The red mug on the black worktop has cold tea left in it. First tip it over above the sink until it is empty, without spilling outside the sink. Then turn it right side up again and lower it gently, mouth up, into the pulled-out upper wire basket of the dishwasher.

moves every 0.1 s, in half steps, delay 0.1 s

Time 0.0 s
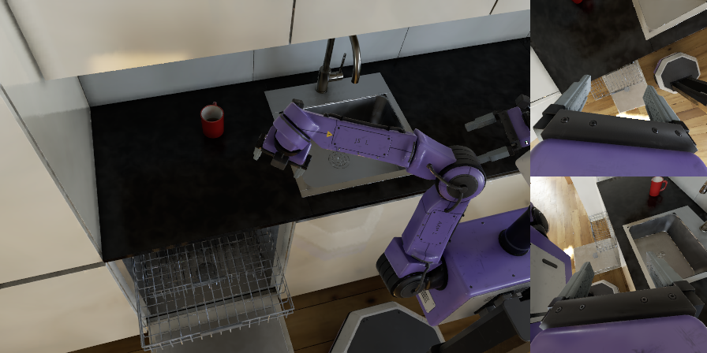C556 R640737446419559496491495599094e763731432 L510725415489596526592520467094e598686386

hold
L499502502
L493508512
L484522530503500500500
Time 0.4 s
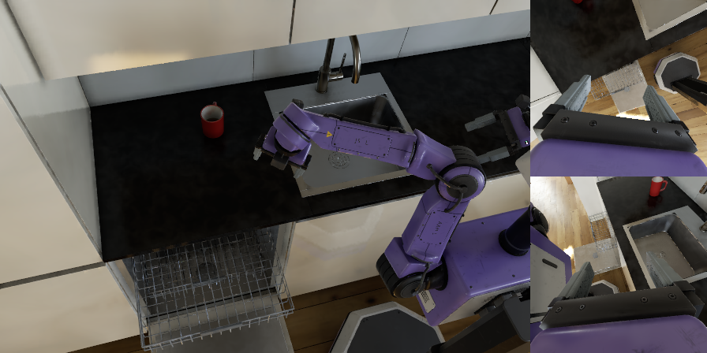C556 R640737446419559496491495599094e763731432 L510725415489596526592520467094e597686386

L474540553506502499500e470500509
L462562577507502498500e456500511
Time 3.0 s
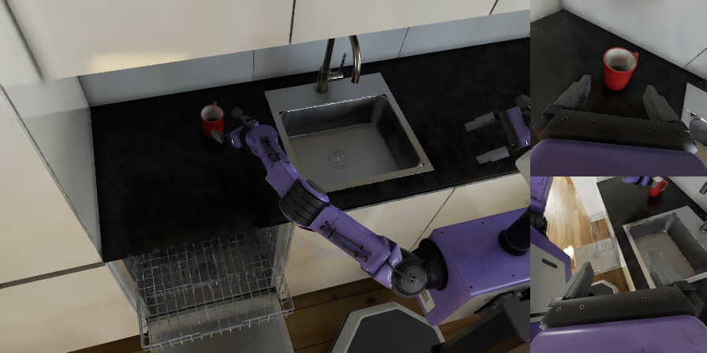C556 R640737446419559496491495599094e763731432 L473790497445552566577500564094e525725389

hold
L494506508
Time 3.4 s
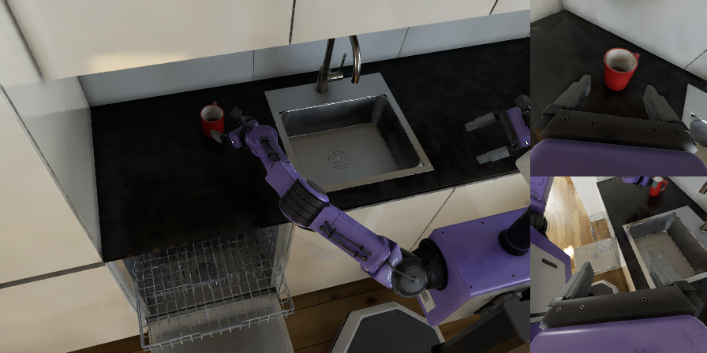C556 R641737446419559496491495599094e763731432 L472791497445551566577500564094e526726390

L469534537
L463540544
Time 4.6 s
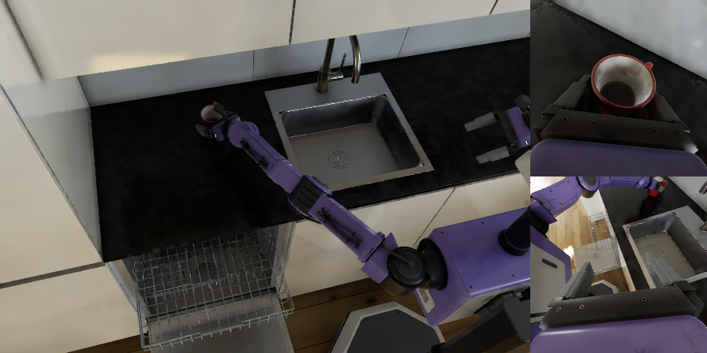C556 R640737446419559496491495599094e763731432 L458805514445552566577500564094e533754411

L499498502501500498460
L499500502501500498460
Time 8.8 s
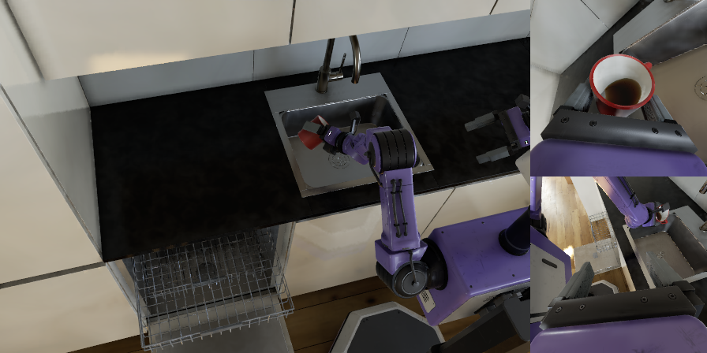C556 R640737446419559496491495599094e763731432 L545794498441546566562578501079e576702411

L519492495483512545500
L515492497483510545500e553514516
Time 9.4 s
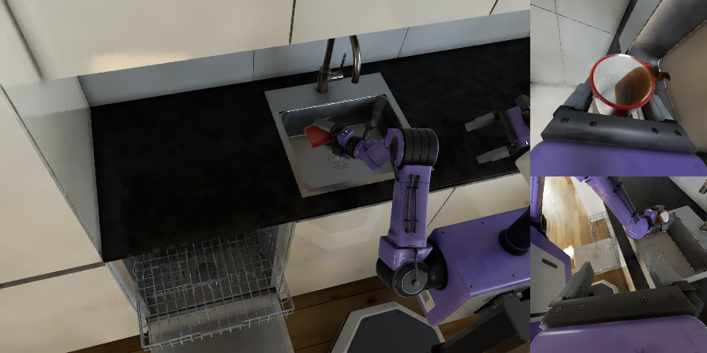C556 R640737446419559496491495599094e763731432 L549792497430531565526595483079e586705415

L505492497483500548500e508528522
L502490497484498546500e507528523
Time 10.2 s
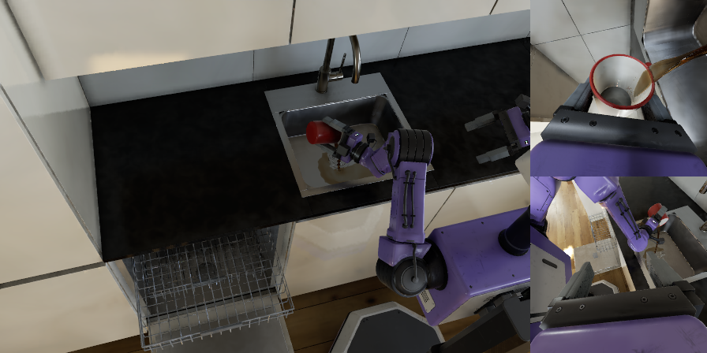C556 R640737446419559496491495599094e763731432 L549790497420504560480592467078e589715422

L501496498497500510500
hold
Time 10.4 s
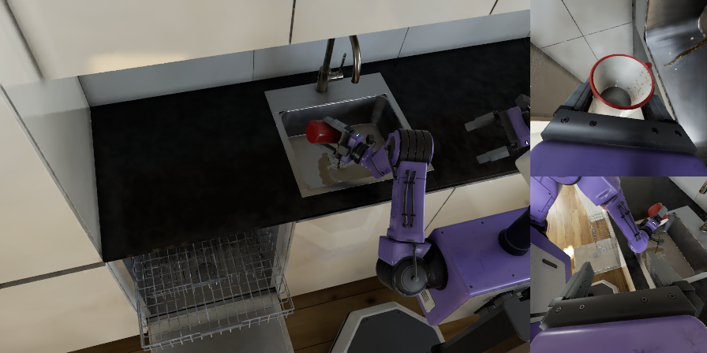C556 R640737446419559496491495599094e763731432 L550790497420502560476591466078e590716423

hold
hold
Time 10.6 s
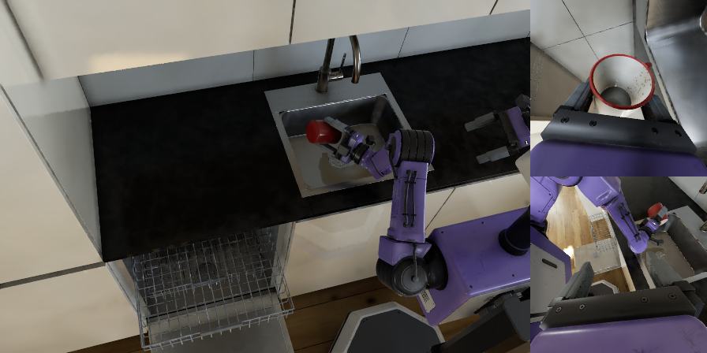C556 R640737446419559496491495599094e763731432 L550790496420501560476591466078e590715423

L497500498503498492500e476498499
L497502495507496485500e454494497
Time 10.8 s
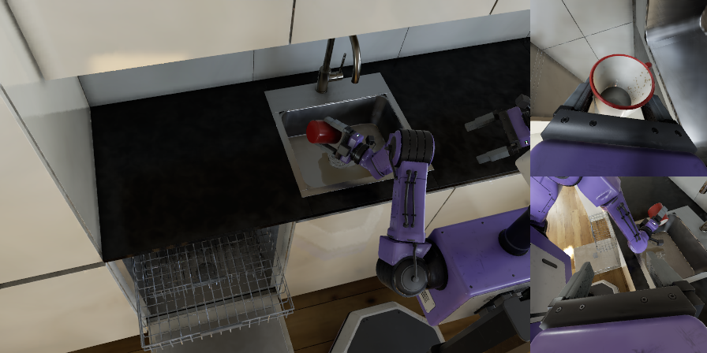C556 R640737446419559496491495599094e763731432 L550790496420502560476591466078e589715423

L493502492511494476500
L490504490515492468500
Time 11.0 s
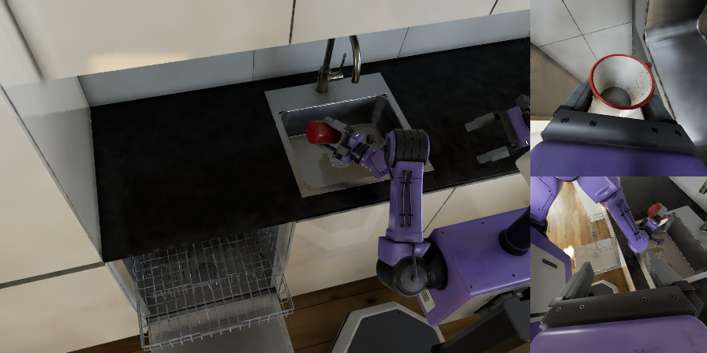C556 R641737446419559496491495599094e763731432 L549790496419505559483593468078e584715422

L490504487518492464500
L490506484521490460500
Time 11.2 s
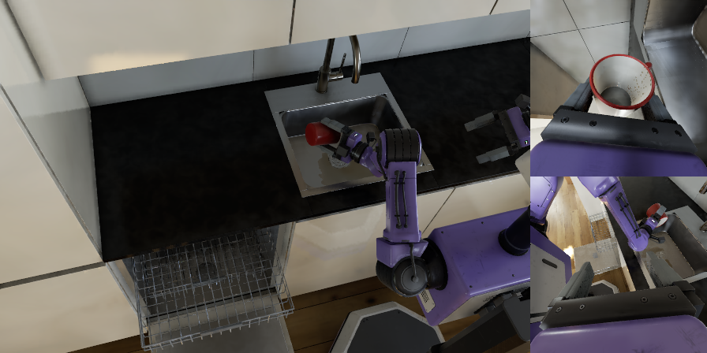C556 R640737446419559496491495599094e763731432 L548791495419511557493596472078e580713421

L486506482522490459500
L485506480523488457500
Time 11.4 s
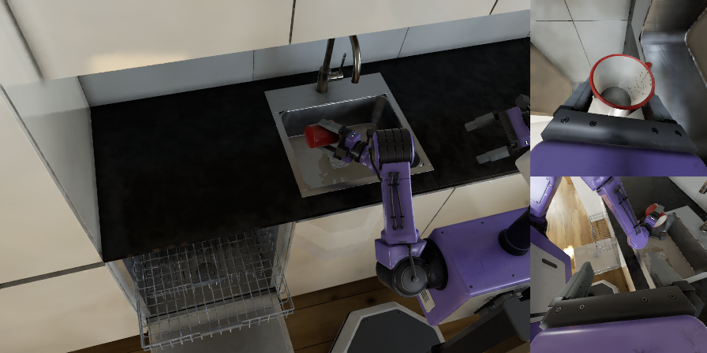C556 R641737446419559496491495599094e763731432 L547791494419517556506597478078e575712420

L482504478525488459500
L480504474526486460500
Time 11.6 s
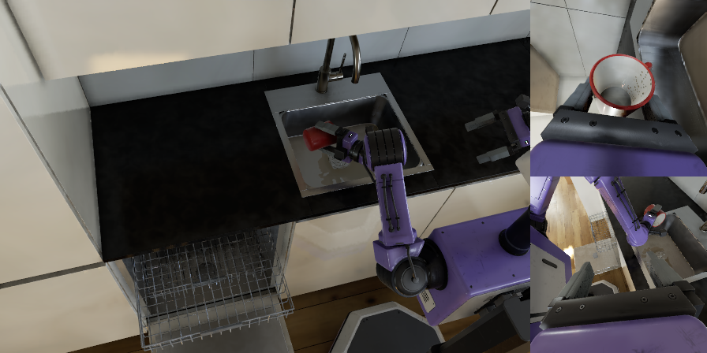C556 R640737446419559496491495599094e763731432 L546792492419524554519597486078e569711417

L477502472527486463500
L475504467527484463500
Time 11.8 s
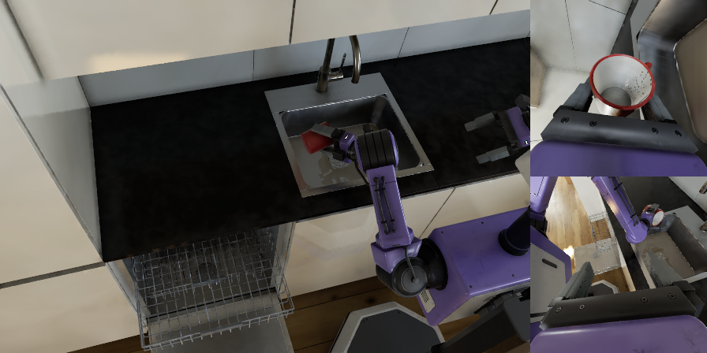C556 R640737446419559496491495599094e763731432 L544792490420529553530595494078e564710415

L472504465528484464500
L471504462528482464500
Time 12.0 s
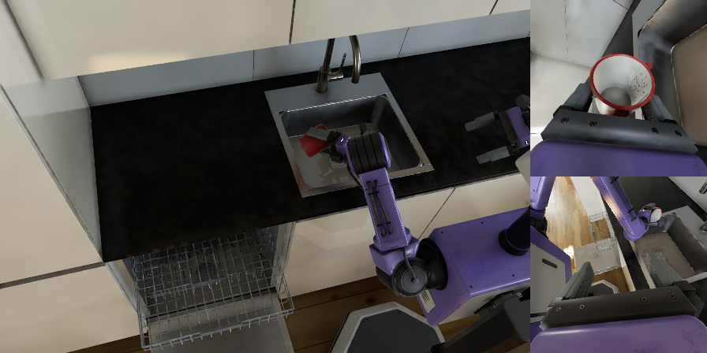C556 R640737446419559496491495599094e763731432 L542793487421533552541591503078e559710412

L468502460530482465500
L465502457530480465500
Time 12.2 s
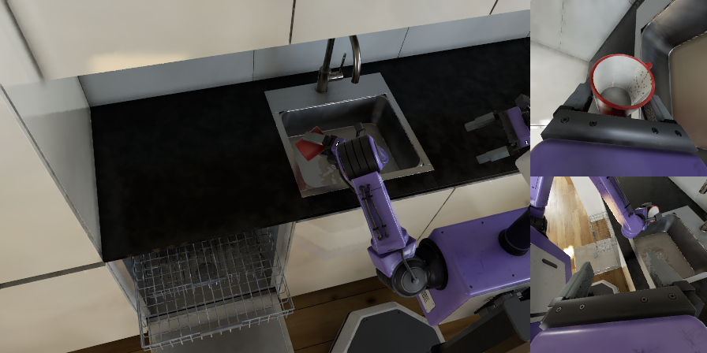C556 R640737446419559496491495599094e763731432 L539793484422537551550586513078e553710408

L462502455530478468500
L461502452532476469500
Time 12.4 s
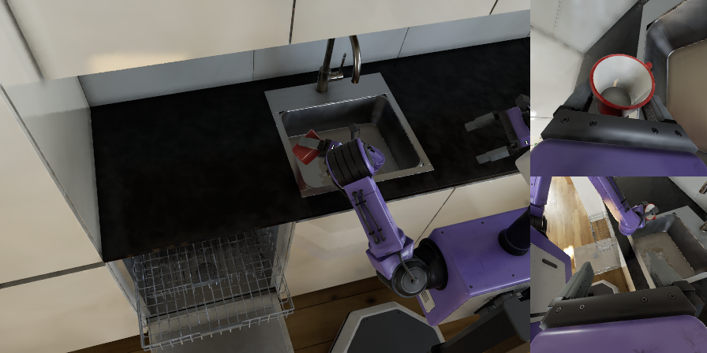C556 R640737446419559496491495599094e763731432 L536793480423540550557579524078e547710404

L458502450531476471500
L457502448532476472500
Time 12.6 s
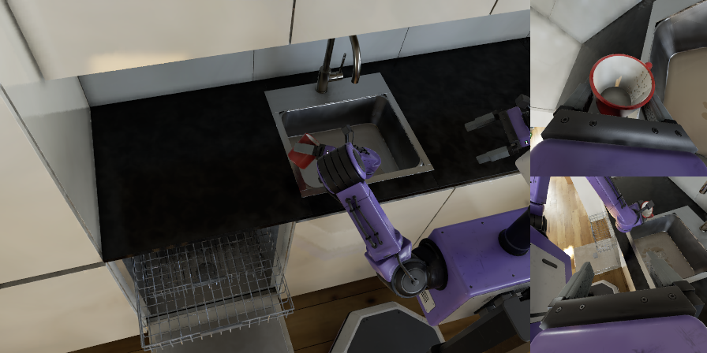C556 R640737446419559496491495599094e763731432 L533794476423543548561571535078e543710400

L454500446532474472500
L453502443534474473500
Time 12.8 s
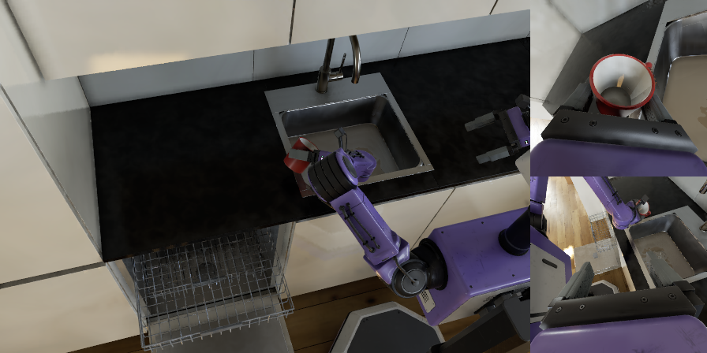C556 R640737446419559496491495599094e763731432 L529794472424545547564562546078e538711395

L452500442533472475500
L450500438533472475500
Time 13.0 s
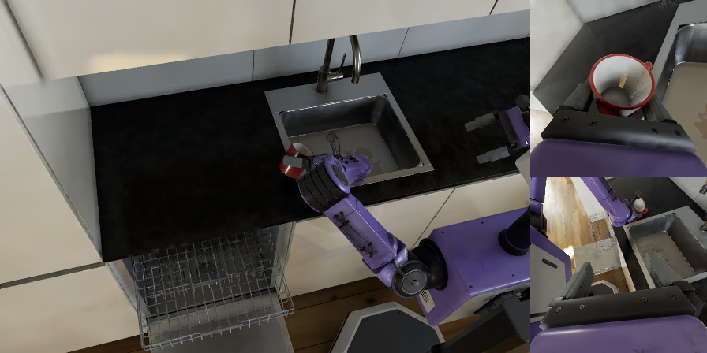C556 R640737446419559495491495599094e763731432 L525794467424546545565552556078e533713389

L445500434531470476500
L440500428531470476500
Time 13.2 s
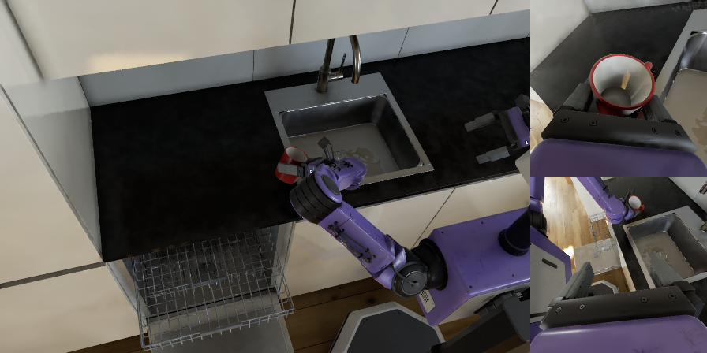C556 R640737446419559495491495599094e763731432 L520794461424548543563541566078e528715382

L433502420529466479500
L428502413528464481500
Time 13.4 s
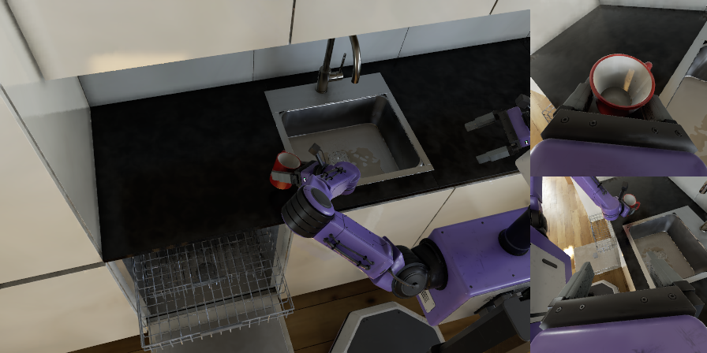C556 R640737446419559495491495599094e763731432 L515794455423549541559531575078e524718373

L427500412525464484500e478522402
L428500413521466489500e497498416
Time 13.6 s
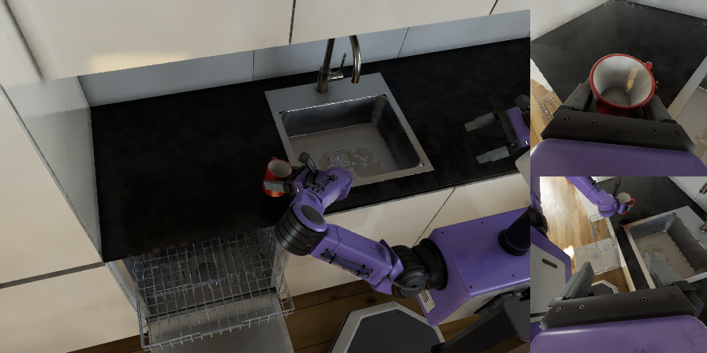C556 R640737446419559495491495599094e763731432 L509795448422551536552521582078e521721364

L427500412517466491500e547420469
L421500403515464494500e593366517
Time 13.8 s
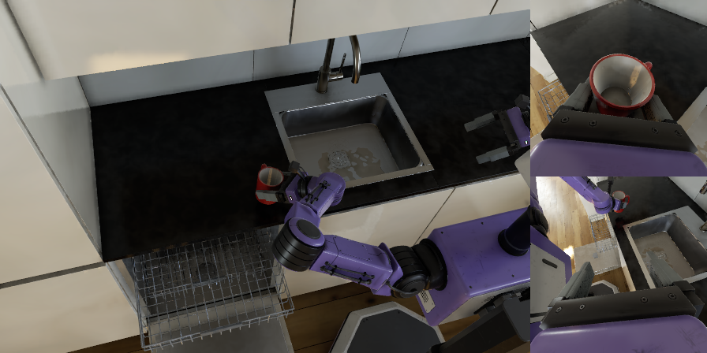C556 R640737446419559496491495599094e763731432 L503795441420551532545515588078e523718359

L411496393515458494500e618354544
L406494383514456495500e605390541
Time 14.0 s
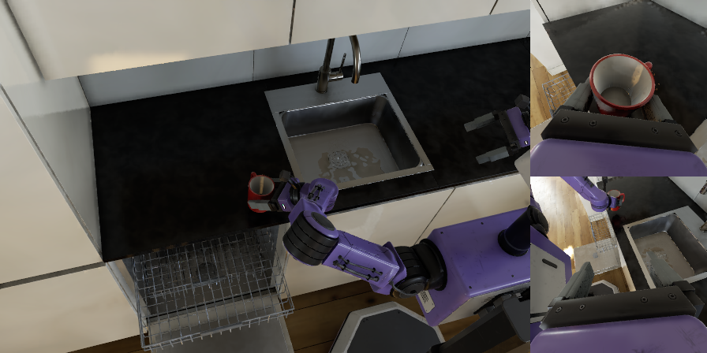C556 R640737446419559496491495599094e763731432 L496796432418551526536510593078e532705363

L403494381510456497500e576432529
L401496380508456499500e555456528
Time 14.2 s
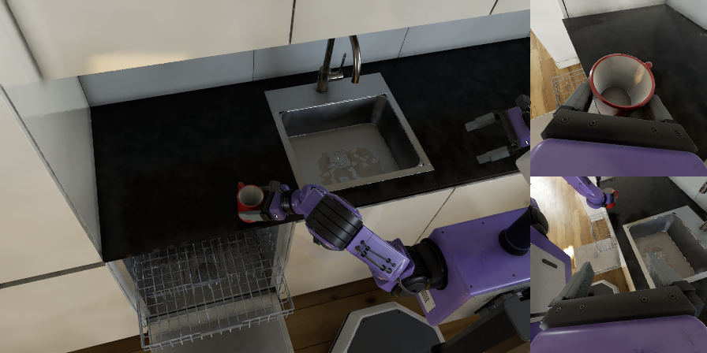C556 R641737446419559496491495599094e763731432 L488795422416552517524506597078e539698365

L401500380506458499500e541472535
L403502381504458501500e527486537
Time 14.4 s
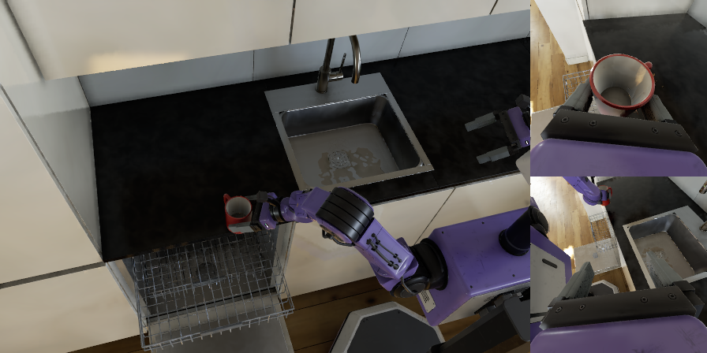C556 R640737446419559496491495599094e763731432 L479796412415552508512504599078e543695367

L406508383503458502500e502504524
L411524387503460502500e471524511
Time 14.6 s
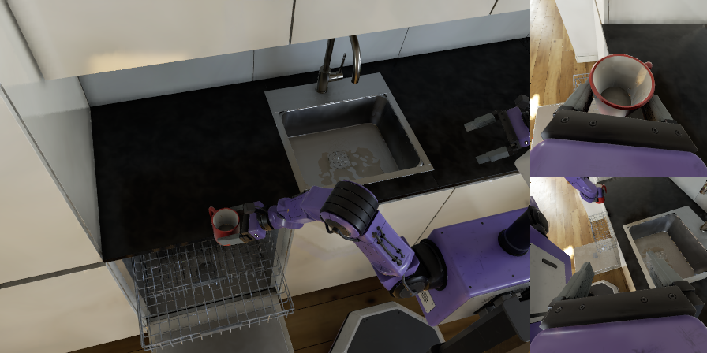C556 R640737446419559496491495599094e763731432 L471796402415552498500503600078e544695370

L417548395504462501500e446544504
L426578406504468501500
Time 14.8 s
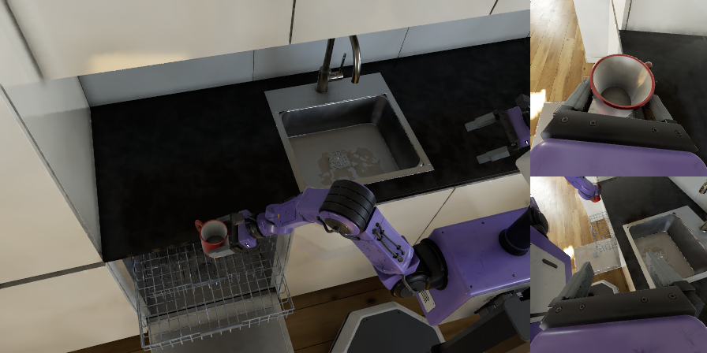C556 R641737446419559496491495599094e763731432 L464799393415552489488501599078e540698370

L440604425502474501500
L459624448502482501500
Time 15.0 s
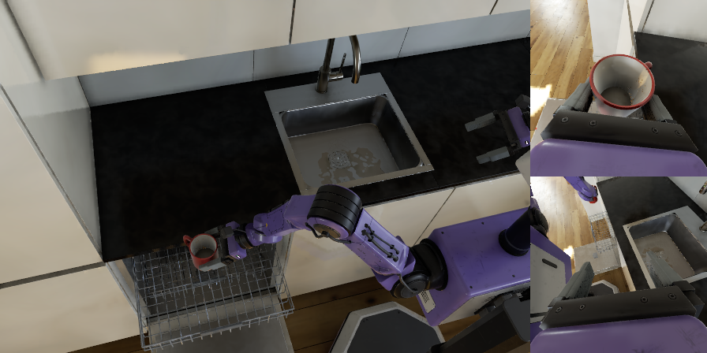C556 R640737446419559496491495599094e763731432 L458807386416552483480500598078e534704370

L476634469500488500500
L491642485e427620512
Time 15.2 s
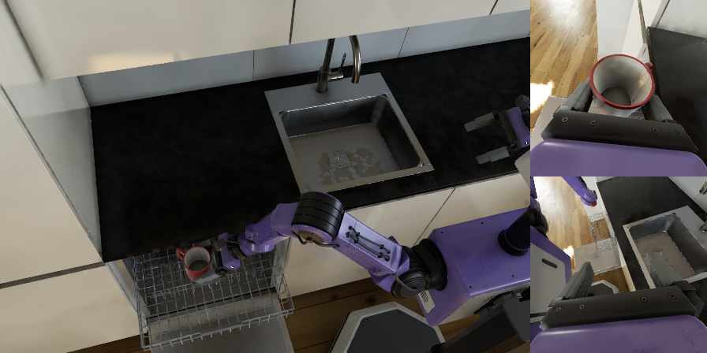C556 R640737446419559496491495599094e763731432 L455818383417552479476500597078e527713371

L498644493e437626509
L501648498e445634502
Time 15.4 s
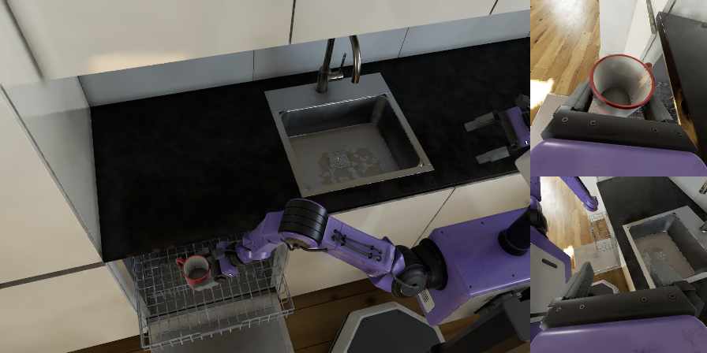C556 R640737446419559496491495599094e763731432 L455830382417552478474500597078e521723372

L503646500e453638491
L503646500e464642487
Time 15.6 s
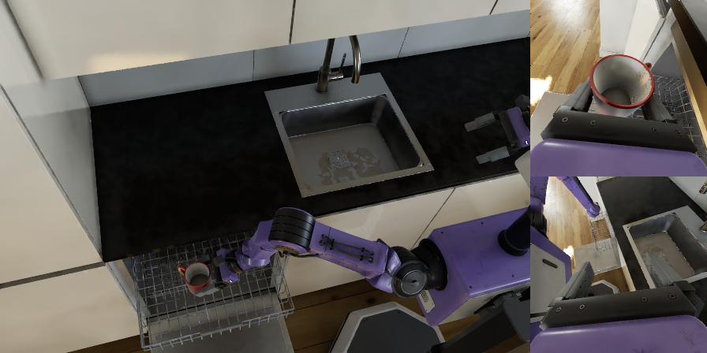C556 R640737446419559496491495599094e763731432 L455842383417552478474500597078e517734372

L502642497e476640492
L501634496
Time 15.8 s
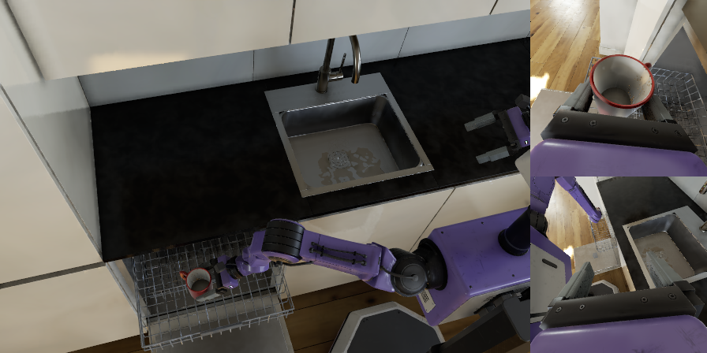C556 R640737446419559496491495599094e763731432 L455855383417552478475500597078e514746372

L501628496
L501628498
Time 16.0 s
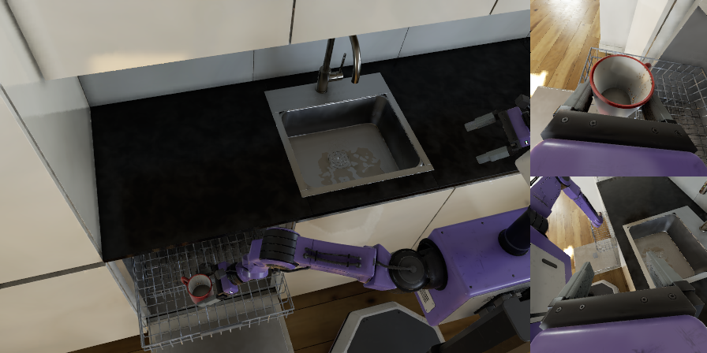C556 R640737446419559496491495599094e763731432 L455865382417551478474500597078e515757374

L504628498
L506618499
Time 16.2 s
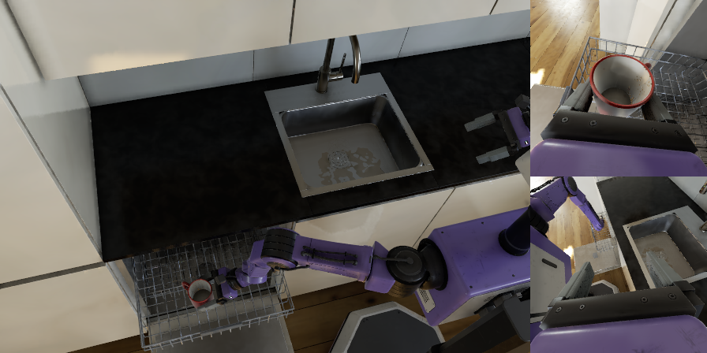C556 R640737446419559496491495599094e763731432 L454876382417551478475500597078e517767380

L507600498
L504572498500500500500
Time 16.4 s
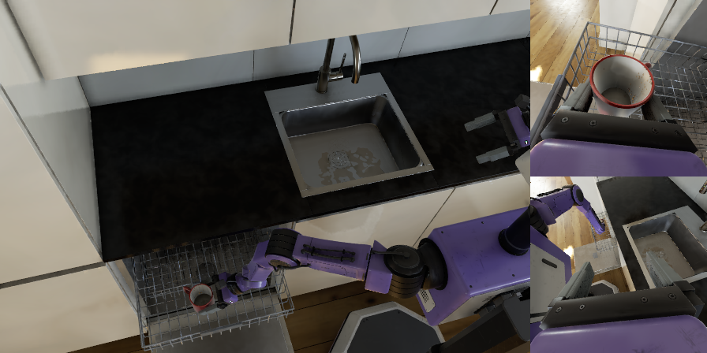C556 R640737446419559496491495599094e763731432 L455885382417552478475500597078e520776383

L504546498
L503524500
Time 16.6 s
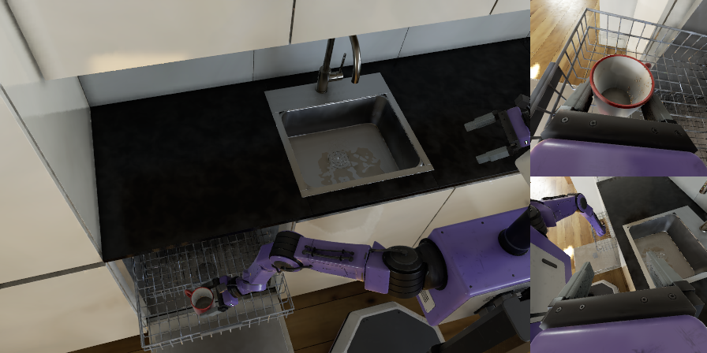C556 R640737446419559496491495599094e763731432 L455890382417552478475500597078e523782384

hold
hold
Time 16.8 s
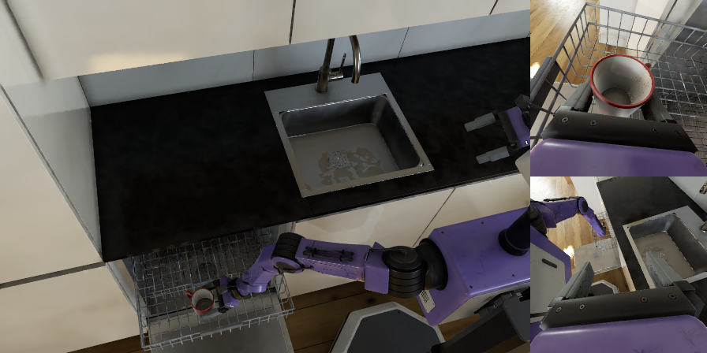C556 R640737446419559496491495599094e763731432 L455892382417552478475500597078e524783384

L501498498
hold
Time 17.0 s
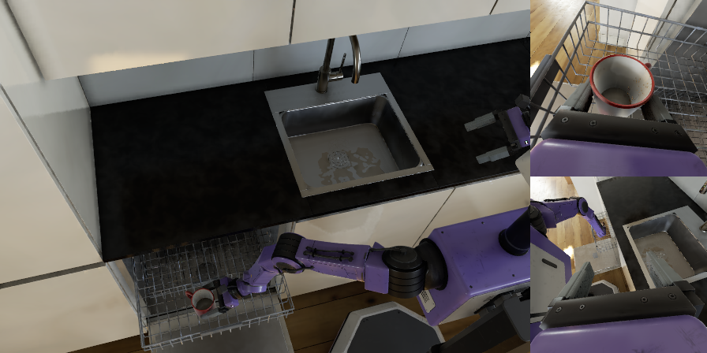C556 R640737446419559496491495599094e763731432 L455892382417552478475500597078e524783384

hold
L500500500
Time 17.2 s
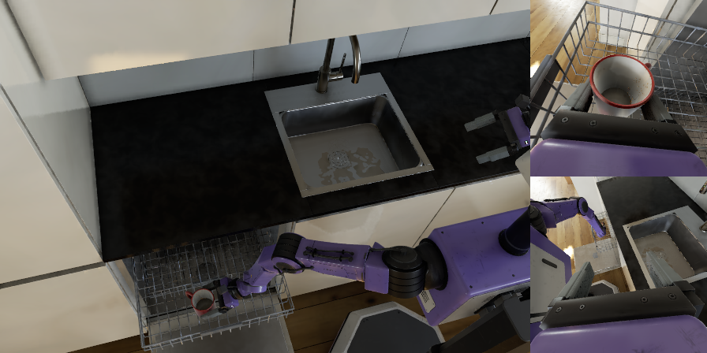C556 R640737446419559496491495599094e763731432 L455892382417552478475500597078e524783384

L500504500
L500510500
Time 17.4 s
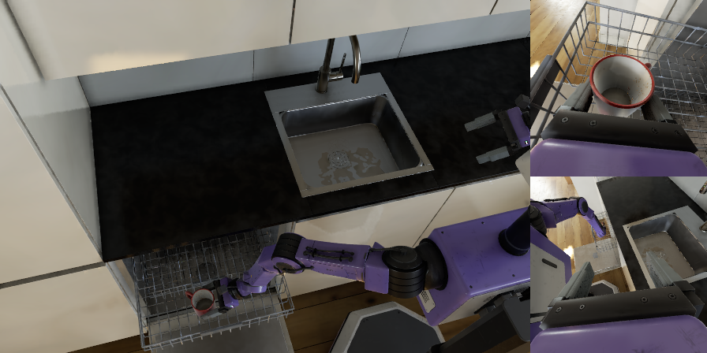C556 R640737446419559496491495599094e763731432 L455892382417552478475500597078e524784384

L500512500
L501514498
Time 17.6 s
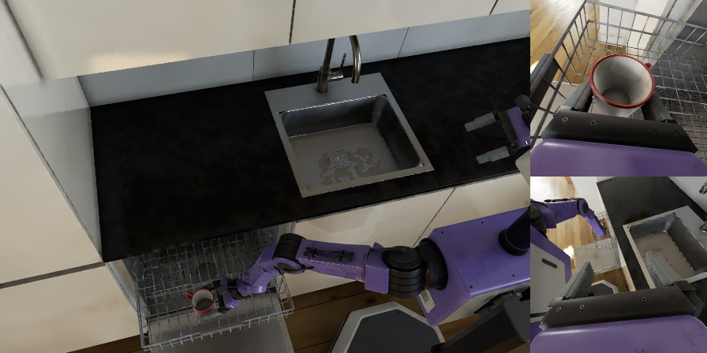C556 R640737446419559496491495599094e763731432 L455893382417552478475500597078e525785384

L502512501
L503514500
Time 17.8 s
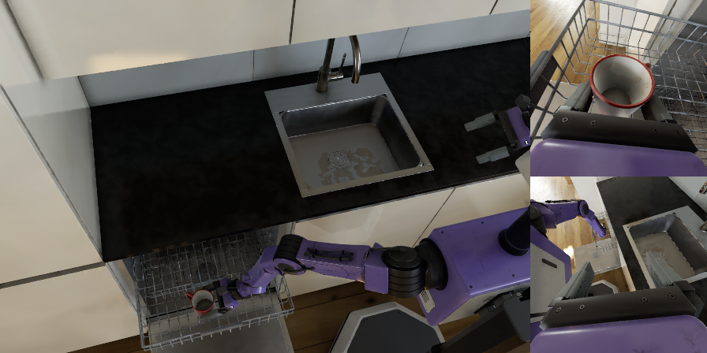C556 R640737446419559496491495599094e763731432 L455894382417551478475500597078e526786384

L500498500
hold
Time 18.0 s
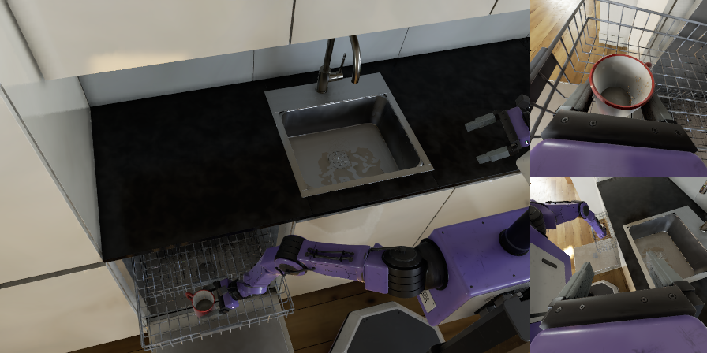C556 R641737446419559496491495599094e763731432 L455895382417551478475500597078e526787384

L498496499
hold
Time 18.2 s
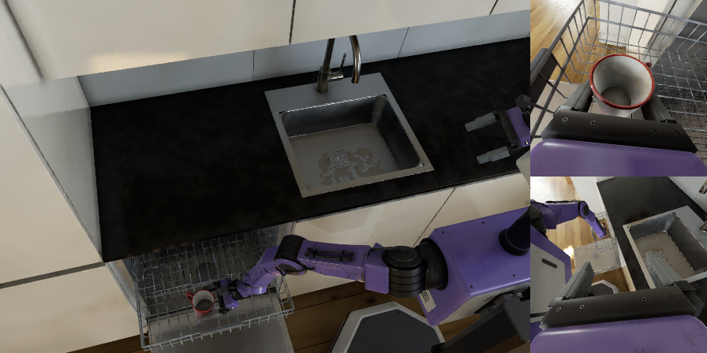C556 R640737446419559496491495599094e763731432 L455895382417552478475500597078e525786384

hold
hold
